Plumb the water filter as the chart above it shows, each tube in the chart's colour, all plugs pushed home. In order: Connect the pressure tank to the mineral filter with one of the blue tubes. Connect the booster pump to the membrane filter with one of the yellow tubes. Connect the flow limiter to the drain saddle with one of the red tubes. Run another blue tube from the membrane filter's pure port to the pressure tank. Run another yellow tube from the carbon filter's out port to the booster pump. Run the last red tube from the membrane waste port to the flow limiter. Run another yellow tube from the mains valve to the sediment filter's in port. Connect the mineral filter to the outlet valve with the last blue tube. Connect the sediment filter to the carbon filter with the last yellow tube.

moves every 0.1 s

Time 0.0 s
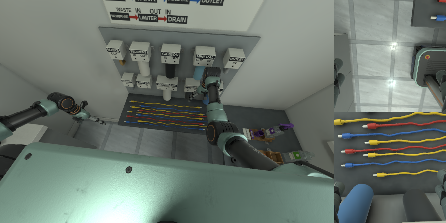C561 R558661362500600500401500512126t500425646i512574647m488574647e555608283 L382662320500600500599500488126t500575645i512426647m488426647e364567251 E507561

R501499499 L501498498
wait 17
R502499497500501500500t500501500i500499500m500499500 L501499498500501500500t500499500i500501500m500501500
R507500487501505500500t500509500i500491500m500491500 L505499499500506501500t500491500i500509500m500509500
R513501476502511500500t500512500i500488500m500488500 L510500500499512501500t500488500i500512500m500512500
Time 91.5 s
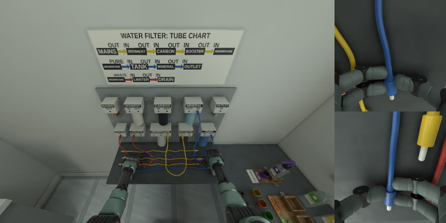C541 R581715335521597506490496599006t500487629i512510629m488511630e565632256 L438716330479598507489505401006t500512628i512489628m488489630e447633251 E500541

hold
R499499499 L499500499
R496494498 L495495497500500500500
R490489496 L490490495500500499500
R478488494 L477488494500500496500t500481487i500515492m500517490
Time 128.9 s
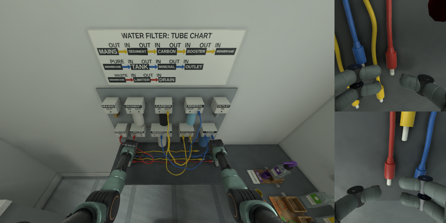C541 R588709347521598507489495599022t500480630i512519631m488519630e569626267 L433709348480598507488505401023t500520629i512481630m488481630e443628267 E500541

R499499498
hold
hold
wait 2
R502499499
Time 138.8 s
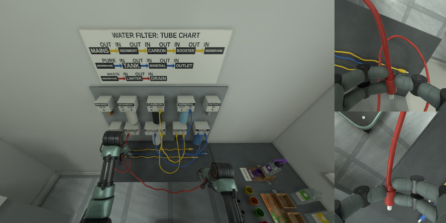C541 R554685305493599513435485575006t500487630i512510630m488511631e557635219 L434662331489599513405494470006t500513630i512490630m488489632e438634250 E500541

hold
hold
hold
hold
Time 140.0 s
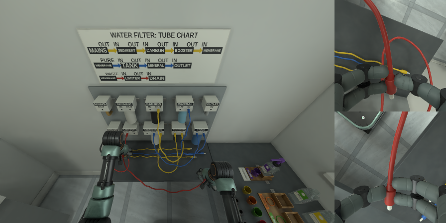C541 R555685305493599513435486575006t500487630i512510630m488511631e558635218 L434663331490599512405494470006t500513630i512490630m488489632e440634249 E500541

R502499500500498500500 L505495505500504501500
R501498502500495500500 L507492512500509502500
R499497504501493501500 L508491519500513503500
R498497504501493501500 L508493521501515504500
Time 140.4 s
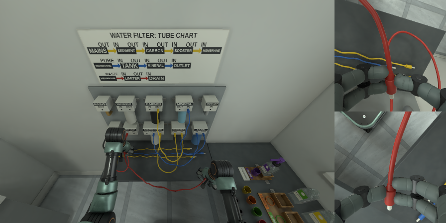C541 R555684307492599513431485571006t500487630i512510630m488511631e559635220 L436661336489598514402491481006t500513630i512490630m488489632e443633254 E500541

R497496504500492501500 L508495522502516504500
R496496503500492501500 L508497524502517504500
R496495503501492501500 L506498532503516504500
R496495504501492500500 L504500538503513503500
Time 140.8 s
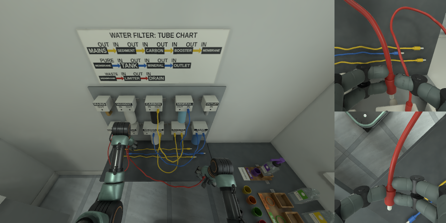C541 R553683308489599512423484562006t500487630i512510630m488511631e559635222 L439660348487597519401486504006t500513630i512490630m488489632e447630262 E500541

R495494506500493500500 L503505538502508502500t500482487i500514491m500517489
R494495506500495500500 L501511532t500480485i500516490m500519488
R493496504500496500500 L500516521t500478483i500518489m500520487
R493496502500497500500 L499516510t500477482i500518488m500521486
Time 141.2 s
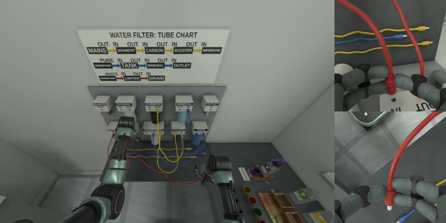C541 R551681310488599511418484555006t500487630i512510630m488511631e556635225 L440664361486597521402484511006t500513630i512491630m488489632e447625271 E500541

R496497500 L499510501
Lt500480485i500516490m500519488
R500499499 Lt500483488i500513492m500516490
hold
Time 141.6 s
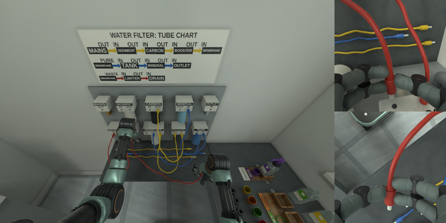C541 R550681311488599511418484554006t500487630i512510630m488511631e555635226 L440667363486597522402484511006t500513630i512491630m488489632e447625271 E500541

hold
hold
L498496505497500500500
L497493511495500500500
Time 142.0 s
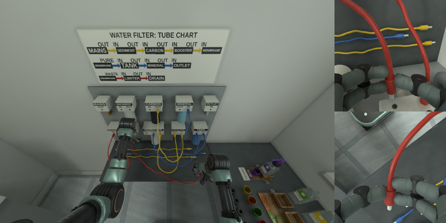C541 R550680311488599511418484554006t500487630i512510630m488511631e555635226 L440667363486597520402484511006t500513630i512490630m488489632e446624273 E500541

L498494512
L500499508
L500501505
L500501503
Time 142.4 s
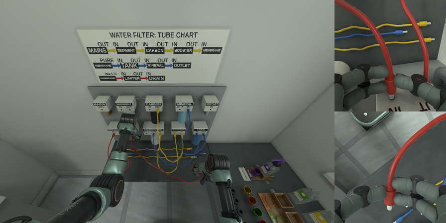C541 R550681311488599511418484555006t500487630i512510630m488511631e555635226 L439666367486598517402484512006t500513630i512490630m488489632e445621278 E500541

L500500503
L500499504
L500499506
L500499507
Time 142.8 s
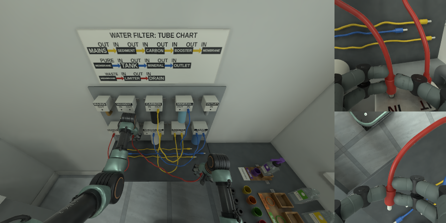C541 R550680311488599511418484555006t500487630i512510630m488511631e555635226 L439667370486598517402484512006t500513630i512490630m488489631e445620281 E500541

Lt500480486i500515491m500518489
Lt500479484i500517489m500519487
Lt500477482i500519488m500521486
hold
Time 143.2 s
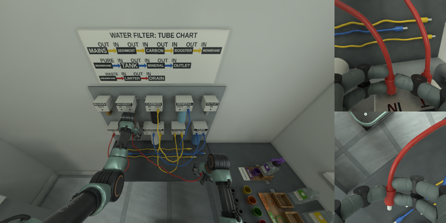C541 R550681312488599511418484555006t500487630i512510630m488511631e555635226 L439667371486598517402484511006t500513630i512490630m488489631e445619281 E500541

L500498501
L500498503
L500498506
L500498509
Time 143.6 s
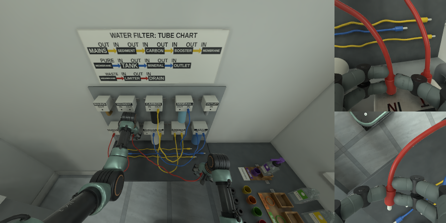C541 R550680312488599511418484555006t500487630i512510630m488511631e555635227 L439667371486598517402484511006t500513630i512491630m488489631e445618283 E500541

L500498512
L500498515
L500497516
Rt500519486i500485490m500483489 L500497513501500500500
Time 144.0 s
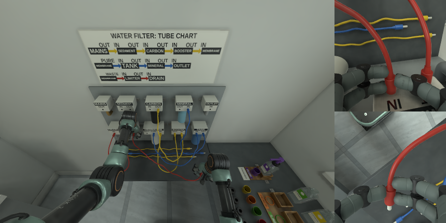C541 R550680312488599512418484554006t500487630i512510631m488511631e555636228 L439667374486598516402484511006t500513630i512490630m488489631e445616286 E500541

Rt500521484i500483489m500481488
Rt500523482i500481488m500479486
hold
L500498512
L500498508
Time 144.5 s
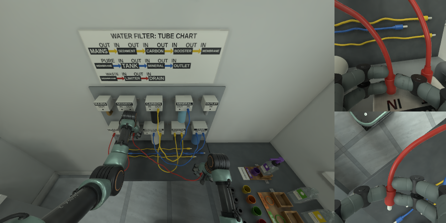C541 R550680313488599512418484554006t500488630i512510630m488511631e555636228 L439667374486598516402484511006t500513630i512490630m488489631e445616287 E500541

L500498504
L500499502
L500499500i500518488
Lt500483488i500512492m500514491
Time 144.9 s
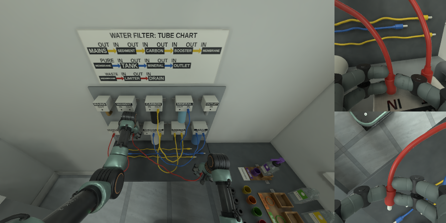C541 R550681312488599511418484555006t500488630i512510630m488511631e555635227 L439667372486598517402484511006t500513630i512490630m488489631e445618283 E500541

Rt500522483i500482489m500480487 Lt500496496i500500497m500502496
Rt500519487i500485491m500483490 Lt500506500i500492500m500493499
Rt500517488i500486492m500484491 Lt500508501i500491501m500492500
Lt500508501i500491501m500492500
